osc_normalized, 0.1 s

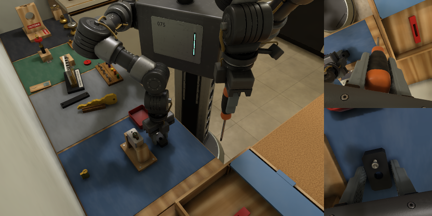R 425 66 919, 0 0 -100, -89 45 0, 41. L 470 302 1251, 0 0 -100, 89 46 0, 29. Base. Camera 920 370 1689, -60 -35 -72, -46 89 -4

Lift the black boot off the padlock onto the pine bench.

[0.000, 0.000, 0.000, 0.000, 0.000, 0.000, 0.15, 0.000, 0.000, 0.000, 0.000, 0.000, 0.000, 1.00, 0.000, 0.000, 0.000]
